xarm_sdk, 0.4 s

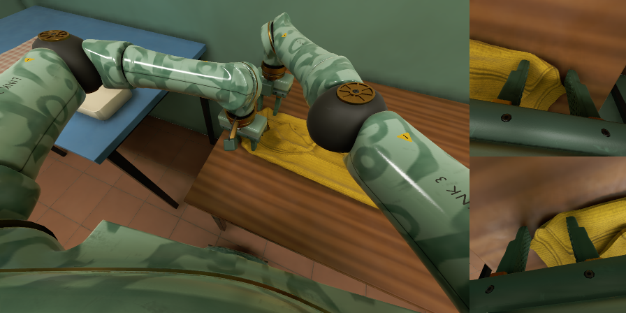R 628 9 15, -9 -6 -99, -28 -96 8, 46. L 471 54 16, 10 -11 -99, 28 96 -8, 46. Base. Head 14 60. Camera 189 16 424, 49 12 -87, 24 -97 0
right.set_servo_cartesian([628.0, 9.5, 15.3, 175.3, 3.8, -16.6])
right.set_gripper_position(359)
left.set_servo_cartesian([471.3, 53.6, 15.7, -175.3, 7.2, 164.6])
left.set_gripper_position(356)
base.move(0.0, 0.0, 0.0)
head.move(14.0, 60.0)

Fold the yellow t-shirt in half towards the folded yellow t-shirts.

right.set_servo_cartesian([627.9, 8.6, 12.6, 175.0, 4.3, -16.7])
right.set_gripper_position(325)
left.set_servo_cartesian([471.1, 52.5, 13.1, -175.3, 7.2, 164.5])
left.set_gripper_position(326)
head.move(13.8, 59.9)
